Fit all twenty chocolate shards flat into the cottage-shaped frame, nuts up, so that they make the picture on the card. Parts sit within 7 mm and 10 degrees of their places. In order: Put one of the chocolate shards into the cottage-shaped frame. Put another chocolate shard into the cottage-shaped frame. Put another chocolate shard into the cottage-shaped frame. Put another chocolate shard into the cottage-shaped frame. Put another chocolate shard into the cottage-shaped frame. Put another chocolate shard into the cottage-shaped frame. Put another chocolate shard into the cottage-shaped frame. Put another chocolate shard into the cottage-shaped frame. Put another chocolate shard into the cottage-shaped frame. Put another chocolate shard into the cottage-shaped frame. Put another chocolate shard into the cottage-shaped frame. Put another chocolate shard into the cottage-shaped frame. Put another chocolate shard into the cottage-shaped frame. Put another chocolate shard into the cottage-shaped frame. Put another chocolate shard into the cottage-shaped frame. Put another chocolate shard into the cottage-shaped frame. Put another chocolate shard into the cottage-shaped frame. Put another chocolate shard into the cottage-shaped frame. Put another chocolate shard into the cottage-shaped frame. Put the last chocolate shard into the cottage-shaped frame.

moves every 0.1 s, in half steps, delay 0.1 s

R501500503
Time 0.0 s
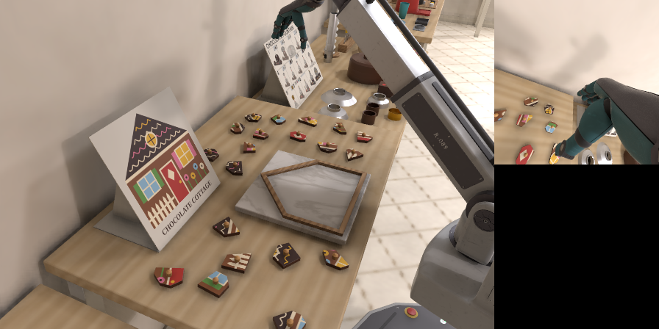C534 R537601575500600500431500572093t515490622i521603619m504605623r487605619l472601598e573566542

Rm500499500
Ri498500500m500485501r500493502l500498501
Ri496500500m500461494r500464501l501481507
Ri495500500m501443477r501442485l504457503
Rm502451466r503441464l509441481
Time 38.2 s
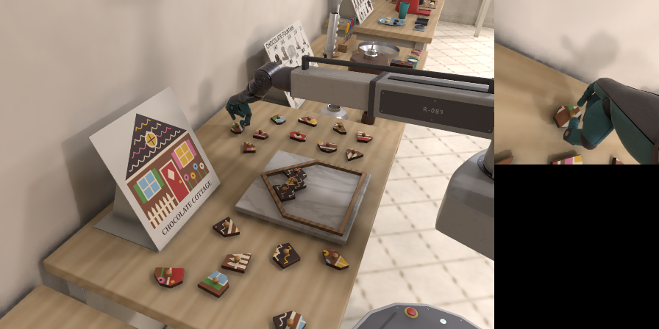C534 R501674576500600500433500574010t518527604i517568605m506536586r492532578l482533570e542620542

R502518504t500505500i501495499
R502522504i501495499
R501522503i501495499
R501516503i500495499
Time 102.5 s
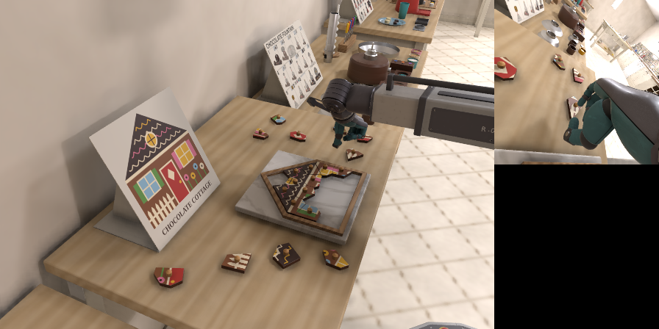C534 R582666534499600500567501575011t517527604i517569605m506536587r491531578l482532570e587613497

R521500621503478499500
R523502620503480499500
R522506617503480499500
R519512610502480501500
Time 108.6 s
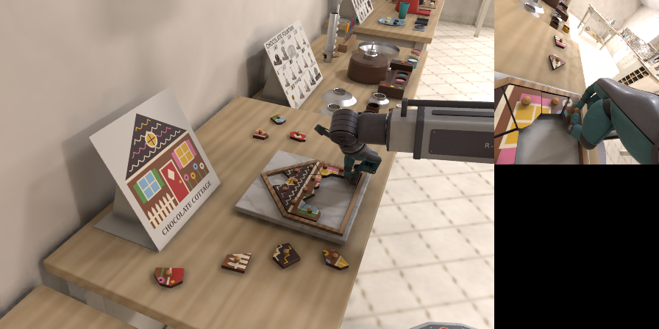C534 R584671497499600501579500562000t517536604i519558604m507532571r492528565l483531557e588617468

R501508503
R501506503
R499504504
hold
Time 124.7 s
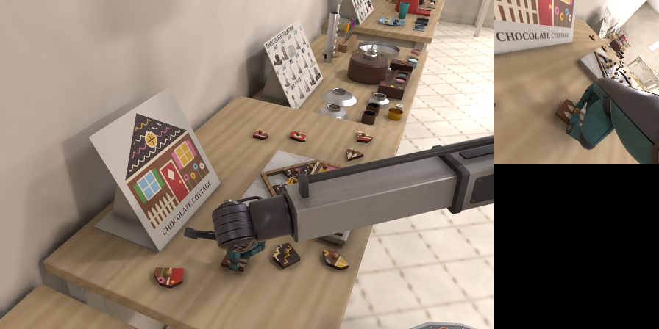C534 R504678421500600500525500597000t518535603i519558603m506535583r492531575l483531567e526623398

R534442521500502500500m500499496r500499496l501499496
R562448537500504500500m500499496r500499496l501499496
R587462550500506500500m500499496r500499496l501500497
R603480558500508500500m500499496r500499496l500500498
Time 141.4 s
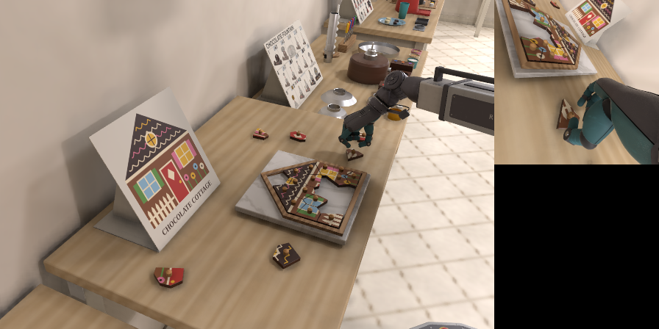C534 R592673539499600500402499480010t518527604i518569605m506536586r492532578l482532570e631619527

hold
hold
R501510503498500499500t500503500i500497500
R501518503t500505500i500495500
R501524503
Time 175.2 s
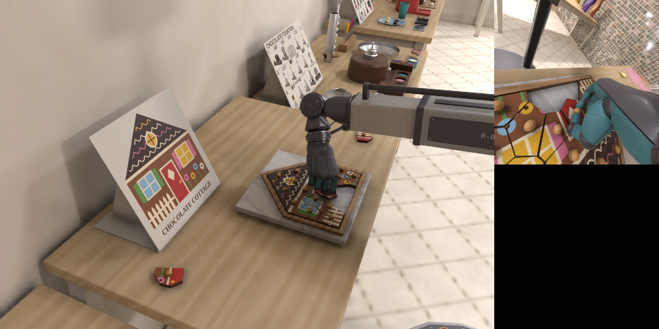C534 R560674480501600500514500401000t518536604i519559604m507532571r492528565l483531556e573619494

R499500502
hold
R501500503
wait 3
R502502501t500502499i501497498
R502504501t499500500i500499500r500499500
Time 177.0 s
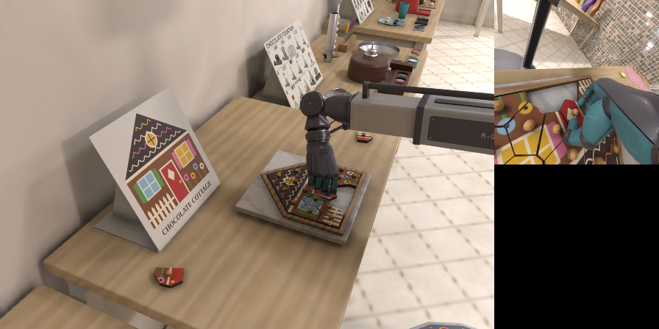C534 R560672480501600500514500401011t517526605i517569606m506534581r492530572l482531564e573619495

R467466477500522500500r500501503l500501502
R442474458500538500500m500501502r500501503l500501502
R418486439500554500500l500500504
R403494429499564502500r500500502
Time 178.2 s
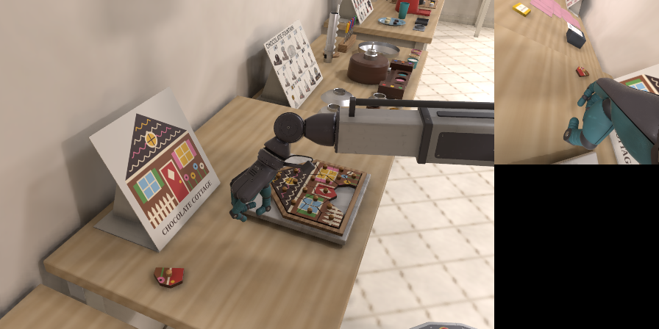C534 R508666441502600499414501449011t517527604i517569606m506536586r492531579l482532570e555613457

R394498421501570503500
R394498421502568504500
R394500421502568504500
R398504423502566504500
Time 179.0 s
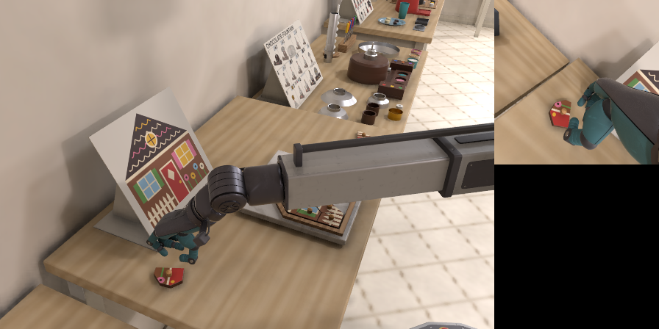C534 R469670411500600499406501534011t517527604i517569606m506536586r492531579l482532570e523615411

R494518498502506501500
R499506502
hold
hold
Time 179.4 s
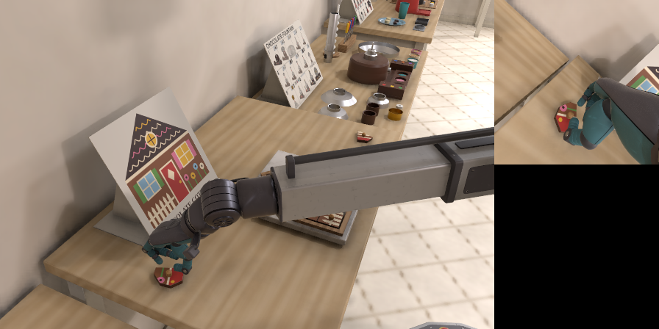C534 R468673410500600500407500538011t517527604i517569606m506536586r492531579l482532570e520619407

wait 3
R501510503t500503500i501496499
R501520503t500505500i501495499
R501526503i501495499
R501526503i500495499
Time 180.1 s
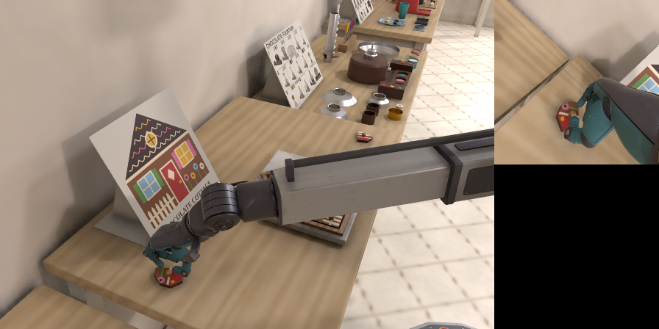C534 R468675410500600500407500538007t517529604i518566605m506536586r492531579l482532570e520621407

R501520503i500495499
R501510503t500502500i500496499
Rt500503500i501496499
Rt500503500i501496500
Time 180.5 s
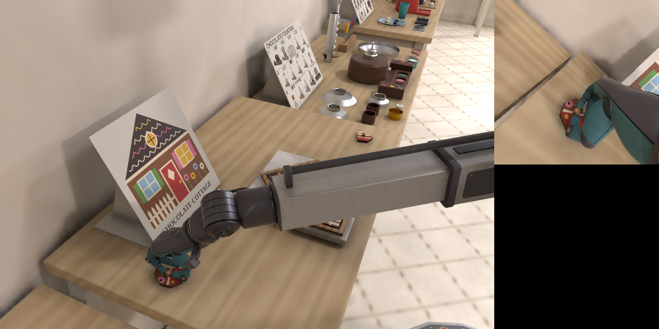C534 R468679410500600500407500538000t517533604i519560604m506536586r492531579l482532570e520625407

Rt500504500i500501501
Rt500501499i500499499r500500499
R499498502t501503497i501496497m500499497r500499496l501500497
R499492502t501504497i501494497m500498496l502499496
R501478503m500498496r500499496
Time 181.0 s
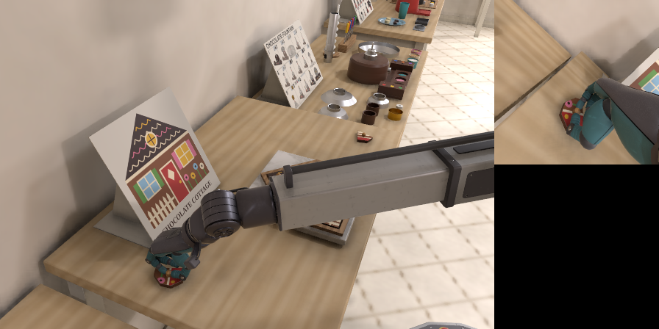C534 R468679410500600500407500538000t518535603i519559603m506536585r492531577l482532568e520625407

R505466506498502499500t500503499i500496498m500498496r500499496l501499496
R517452514498508499500t500501499i500497499m500498496r500499496l501499496
R532442524500516500500t500501499m500499496r500499496l501500497
R557446541500530500500r500500496
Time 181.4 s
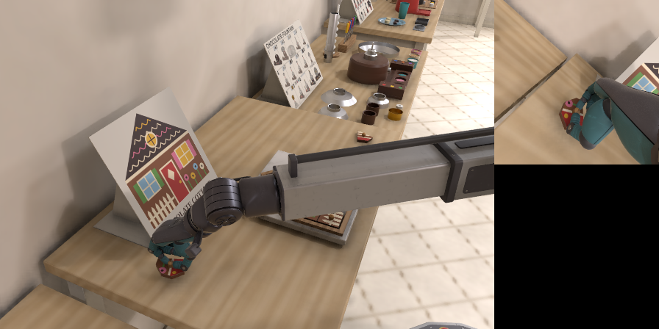C534 R470671412500600500409500541000t518536604i519559604m506533580r492529572l483530563e521619407

R583462556500544500500i501496498m500500498l500501500
R597482566500552500500t500502499m500500498r500500497l500500499
R602494570500554500500t500503498i501495497m500500497r500500496l500500499
R603500573499556497500i501494497m500500496r500499496l501500498
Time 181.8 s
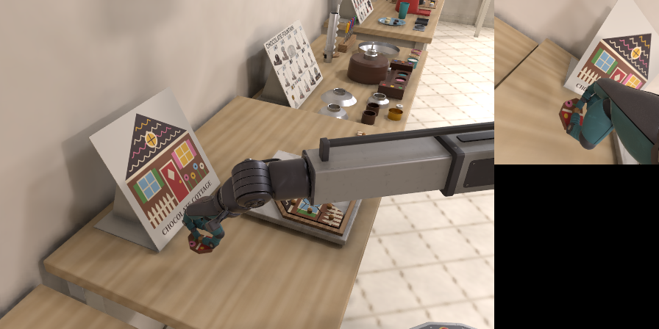C534 R487664423499600499426500567000t518536604i519559604m506533577r492529570l483531561e534612410

R603500573499556497500t500504498m501499496r500499496l501500498
R603500573501556498500i501494497m501500496r500500496l501500498
R603500573501556498500t500504497
R603500573499556497500m500500498r500500497l500500499
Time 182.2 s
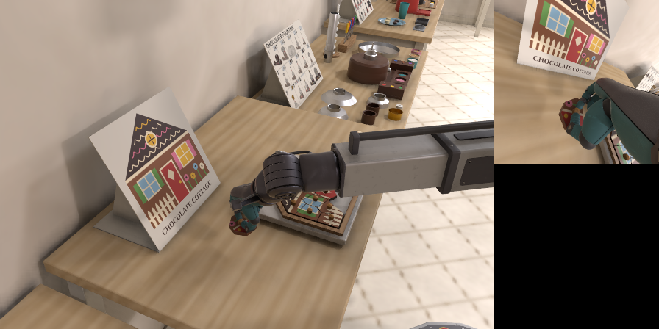C534 R509664438498600499458500591000t518536604i519558604m507533572r492529566l483531558e548612416

R604500571499556497500
R604502571499556497500
R606502572501556498500
R605502574501556498500
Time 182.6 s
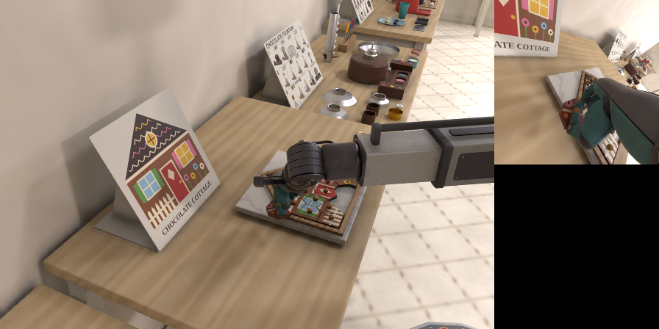C534 R530664452498600498497502600000t518536604i519558604m507533570r492529564l483531557e560611425

R603500573499556497500
R603500573499556497500
R603502573499556497500
R602502570499556497500
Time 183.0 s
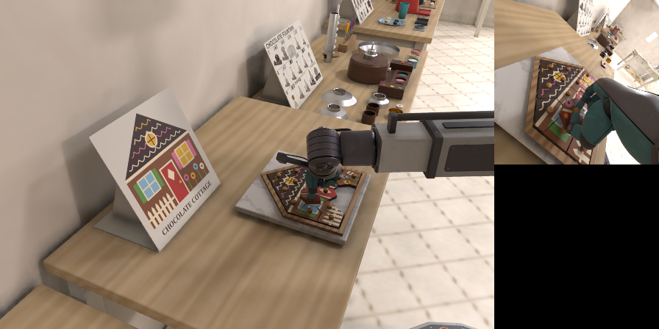C534 R552664467497600499536502593000t518536604i519558604m507533570r492529564l483531557e570611437

R597504566499554497500
R585508560501546498500
R567516548501536498500
R543522532501524498500
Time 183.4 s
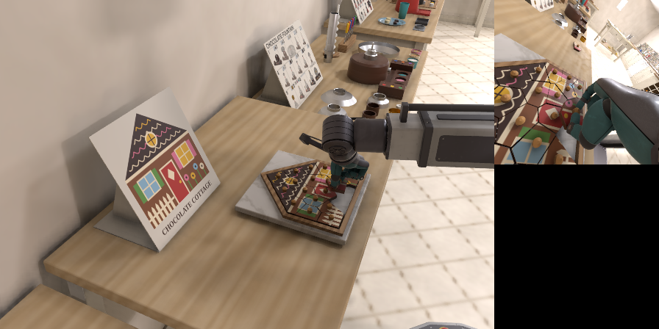C534 R571665479497600500566502575000t518536604i519558604m507533570r492529564l483531557e580612450

R522526517499512497500
R509518508
R502506504501502498500t500502498i501496497
Rt499500499i500497498m500500502r499501500l501500502
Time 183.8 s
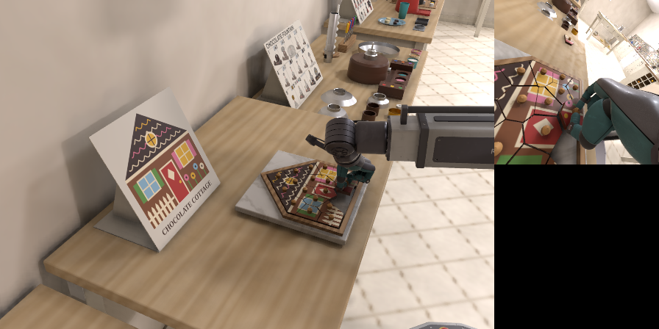C534 R575670482498600500572502570000t518536604i519558604m507533570r492529564l483531557e583615455

Rm500500504r499501502l501500504
Ri501496498m499501505r499501503l501500505
Rm499501504
hold
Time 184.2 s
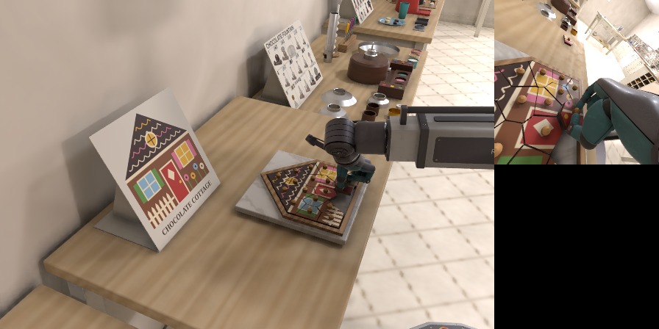C534 R575670482498600501572501569000t517535604i519559604m507533575r492529568l483530560e583615455

hold
Rm500500502r500500501l500501502
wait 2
R502504501498502499500
R503506499497504498500
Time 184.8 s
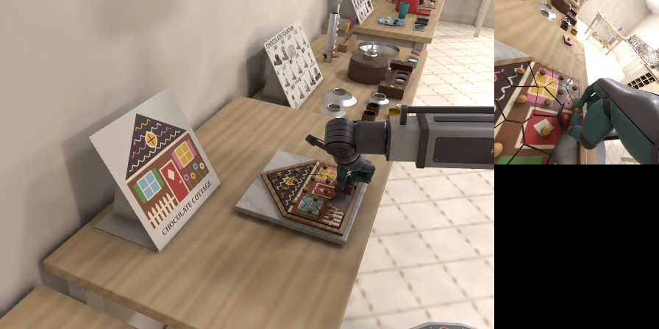C534 R575669482498600501572501569000t517535604i519558604m506533578r492530570l483531562e583615454

R502508501498504499500
R501510503
R501510503
R501510503
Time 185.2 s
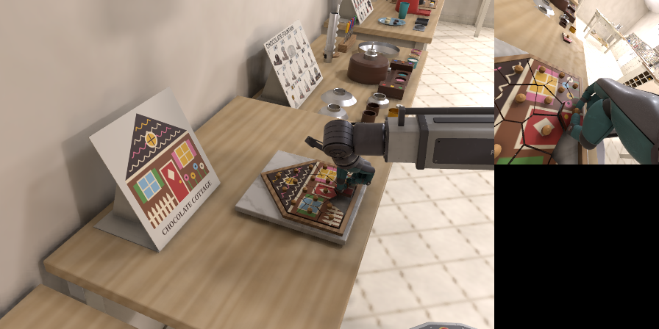C534 R576671482499600500574501568000t517535604i519558604m506533578r492530570l483531562e582617455

R501510503
R501508503
R501506503
hold
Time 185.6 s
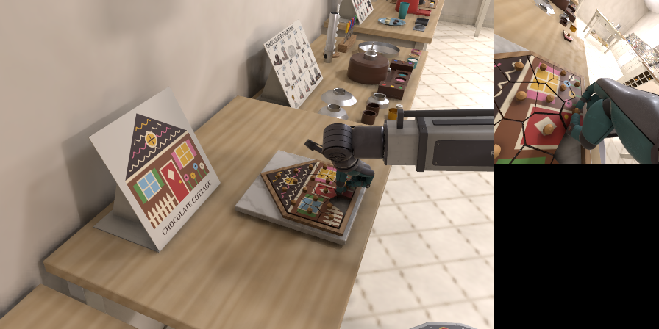C534 R576673482499600500574501567000t517535604i519558604m506533578r492530570l483531562e582618455

hold
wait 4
R499502502i500498499
R499504502t501500500i500499500
Rt500499500i500501500
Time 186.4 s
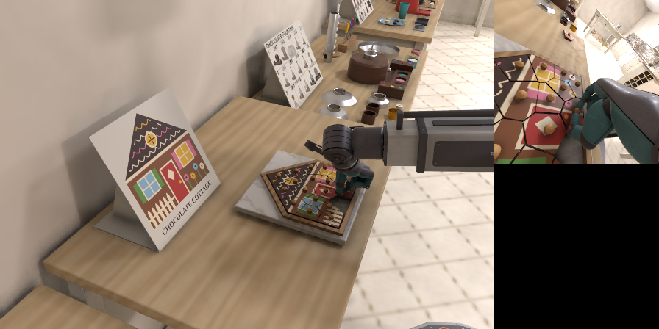C534 R576674482499600500574501568000t517535604i519559604m506533578r492530570l483531562e582619455

R501502503
Rt500498500i500501500
Rt500498500i500502501
R501498503t499494500i499506501r500500501
R501496503t499491501i498511502m500501503r500501503l500500502
R501492503t500495500i498511502r500500504l499501504
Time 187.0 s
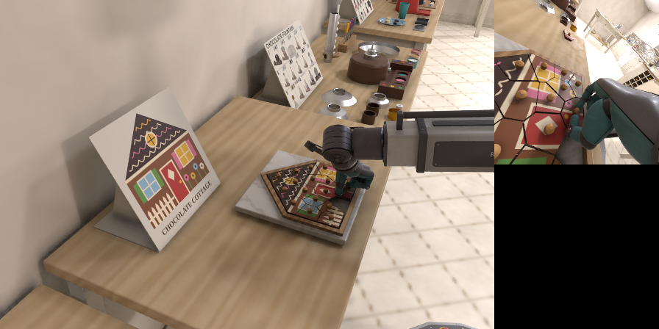C534 R576674482499600500574501568001t517531604i519561604m506533578r492530571l483531562e582619455

R499486504t501499500i499504501m500501503r500500504l500500502
R502476508i500499500m500501503r499501504l500501505
R506468516500496500500m500501503l500501505
R513470545500490500500m500501503r500501502
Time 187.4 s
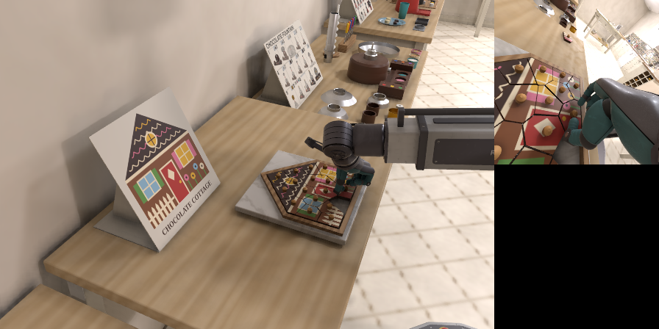C534 R576671482499600500574501568011t518526604i517570606m506534581r492530576l482532566e582616455

R519476576498482499500m500501503
R528488604500476500500m500501503
R534496620500472500500
R540500629503470499500m500501502
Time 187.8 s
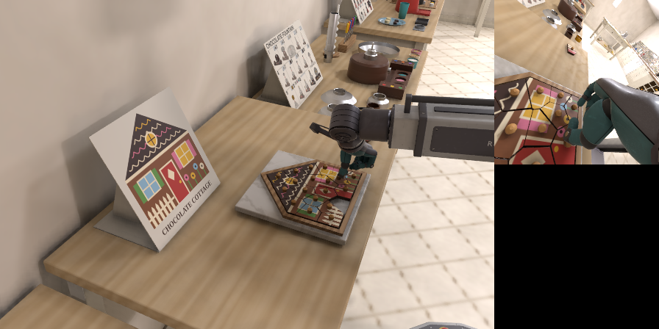C534 R580666496499600499565502576010t518527604i518569605m507536585r492531578l482533570e588612465

R542502630503468499500
R546502628503468499500
R549500628502468501500
R551500627502468501500
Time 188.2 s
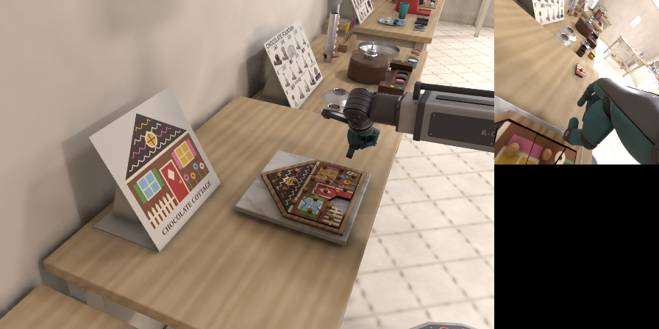C534 R588666522500600498547502588011t518527604i518569605m507536587r492531578l482533570e599612484

R553502625503468499500
R554504624504468501500
R554508619504468501500
R549518601503472499500
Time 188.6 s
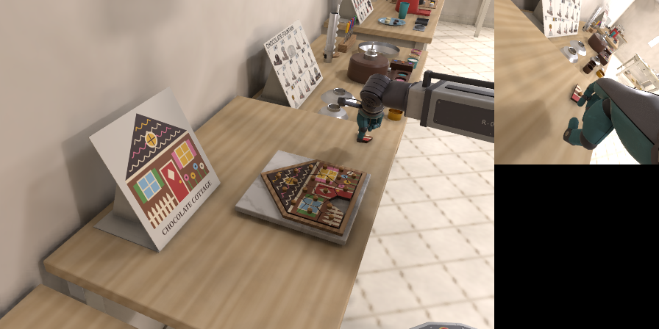C534 R599666548500600498525502597011t518527604i518569605m507536587r492531578l482533570e613612504

R540528580502478501500
R526534551502486501500
R512532528
R502520511503498499500
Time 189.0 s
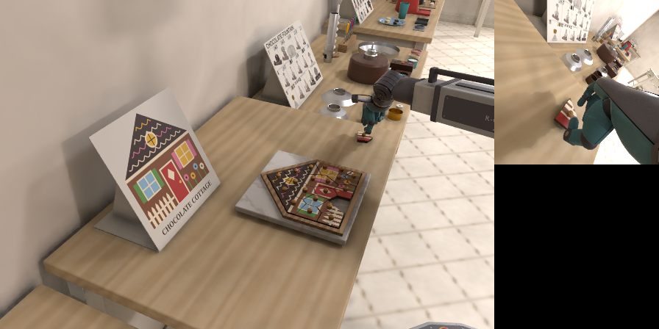C534 R607670564500600498510502599011t518527604i518569605m507536587r492531578l482533570e622617518

hold
hold
hold
hold
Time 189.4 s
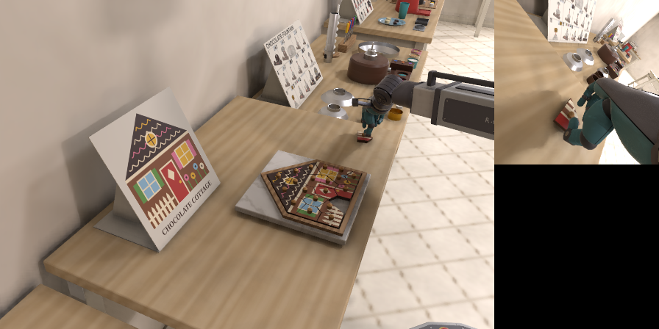C534 R608674566500600500508500600011t518527604i518569605m507536587r492531578l482533570e623619518

hold
hold
hold
R500502500
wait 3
R500510500t500504500i500496500
R500520500t500505500i501495499
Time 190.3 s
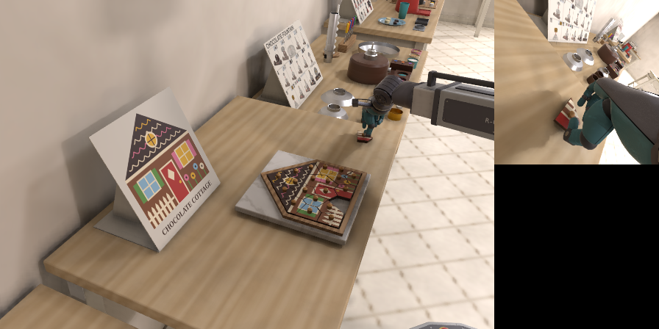C534 R608674566500600500508500600011t518527604i518569605m507536587r492531578l482533570e623619518

R500524500i501495499
R502522501i501495499
R501516503t500502500i501495499
R499510502t500502500i500495499
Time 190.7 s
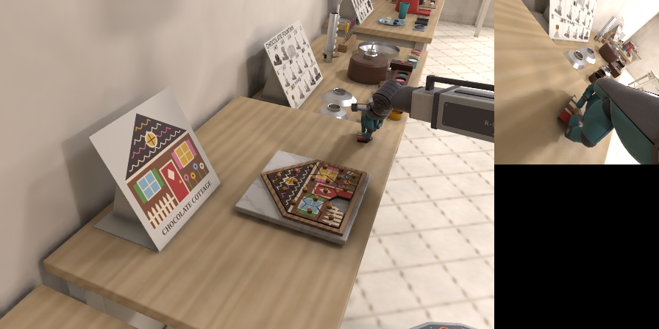C534 R608678566500600500508500600003t518532604i519563605m507536587r492531578l482533570e623623518

Rt500503500i500495499
Rt500503500i499500500
Rt500500499i500499500
Rt500502498i500497498m500499498r500500498l501499499
R501500503t500504497i501494497m500498496r500499496l501499496
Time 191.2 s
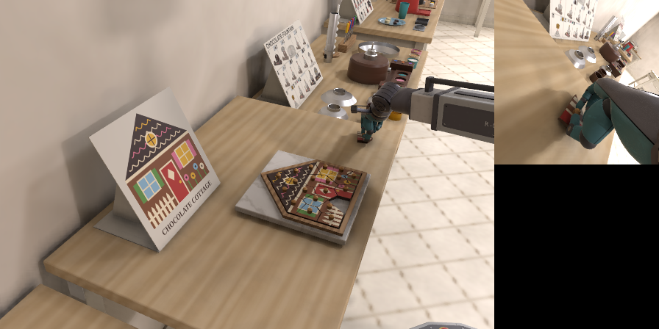C534 R608679566500600500508500600000t518534604i519559604m507536587r492531578l482533570e623623518

R501492503m500498496r500499496l502499496
R500480500500498500500t500505498i501494497m500498496r500499496l502499496
R498466496500494500500m500498496r500499496l501500496
R487450487500482500500m500498496r500499496l501499496
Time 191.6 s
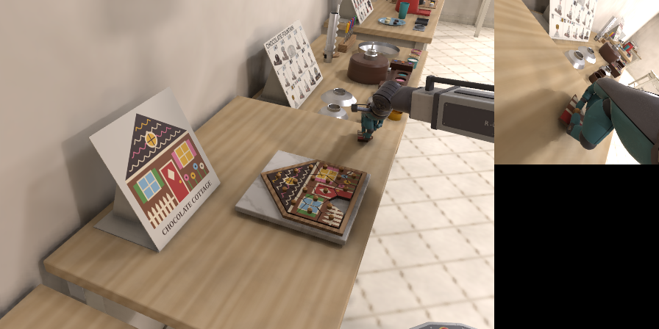C534 R608677566500600500508500600000t518535604i519558603m507534583r492530574l483531565e623622518

R476442474499468502500m500499496r500499496l501499496
R460450463499448502500m500499496r500499496l501500496
R444468457499432502500m500499496r500499496
R438484448499422502500m500499496r500499496l500500498
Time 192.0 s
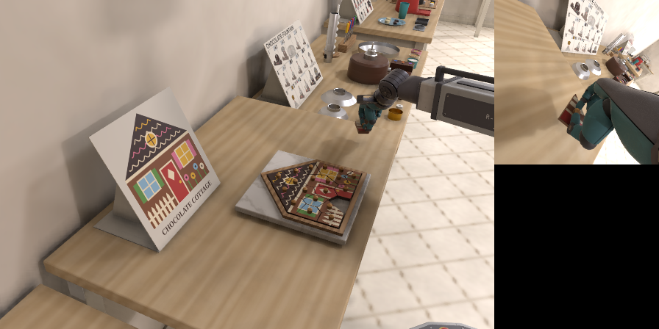C534 R603667561500600500486500599000t517536604i519558604m507533578r492529570l484530560e625613514

R438494441499420502500m500499496r500500496l500500498
R439498434499420502500
R439500429499420502500m500500497r500500497
R441500423498420503500
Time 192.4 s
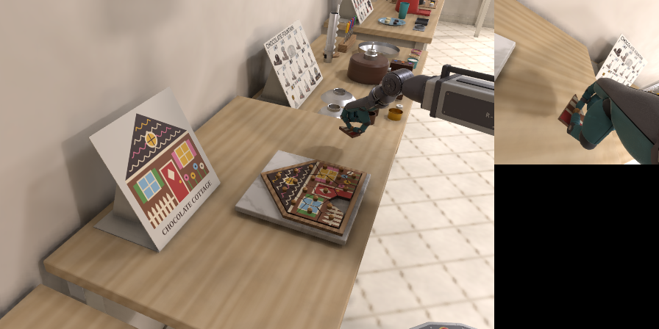C534 R591664548501600500435501576000t517536604i519558604m507531573r492528566l484531557e625611510

R444502418496420502500
R449502412496420502500m500501498r500501498
R453500405496420502500
R458500401497420501500
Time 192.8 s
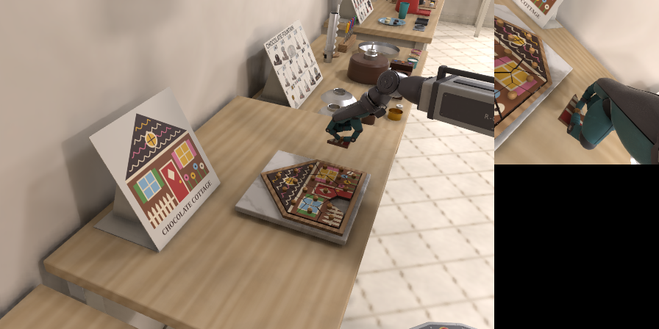C534 R579664531501600500404501529000t517536604i519558604m507532571r492528565l483531556e621611508

R463500398497420501500
R470500395497420501500
R477500392496420499500
R483500389496420499500
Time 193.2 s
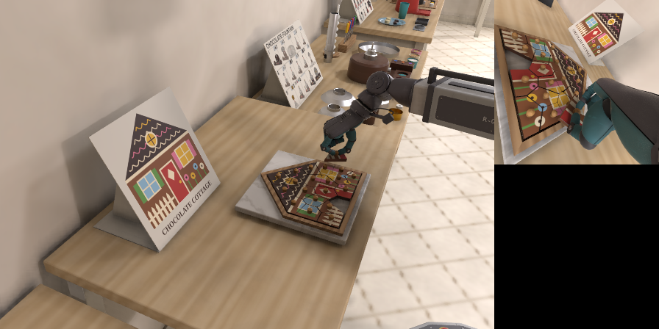C534 R571664510501600501404501472000t517536604i519558604m507532569r493529564l483531556e613611503

R486502389496420499500
R492502391496422499500
R499502395496424499500
R504508409498432499500
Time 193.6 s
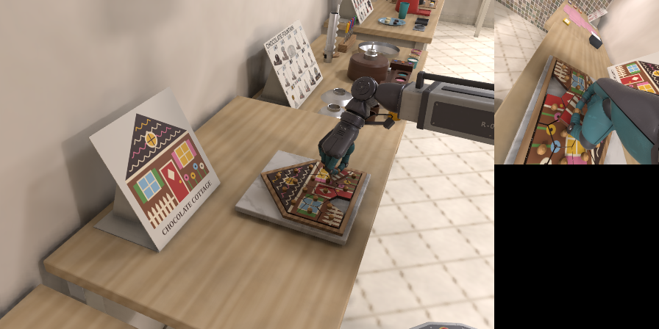C534 R568664487501600501434502425000t517536604i519558604m507532569r493529564l483531556e603611494

R505516426498444499500
R501522452497462498500
R498524474497480498500
R498518492498492499500
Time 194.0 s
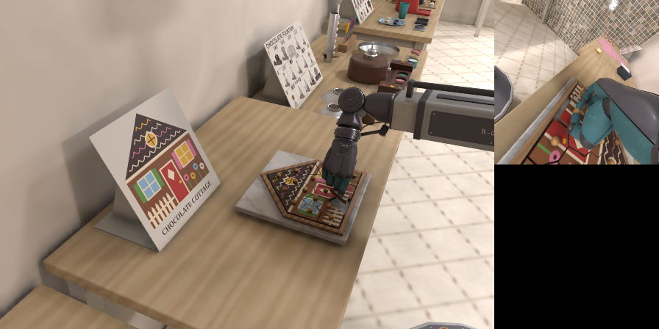C534 R569667471501600501469502405000t517536604i519558604m507532569r493529564l483531556e594613485

hold
hold
hold
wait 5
R498504503497498493500
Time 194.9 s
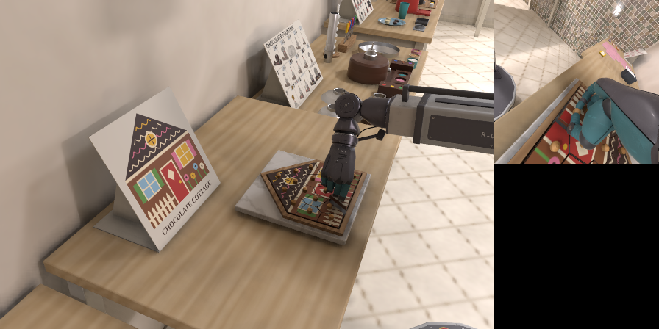C534 R569669469502600501472501404000t517536604i519558604m507532569r493529564l483531556e593615484

R495508504496496488500
R495510504
R499510502
R502510501
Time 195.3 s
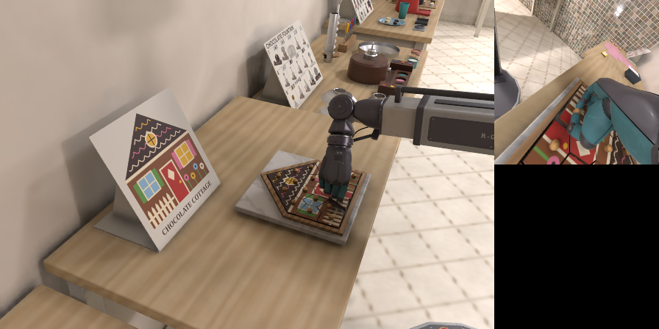C534 R568671470507600499474501403000t517536604i519558604m507532569r493529564l483531556e589617485

R502510501
R501510503
R501508503
R498506503
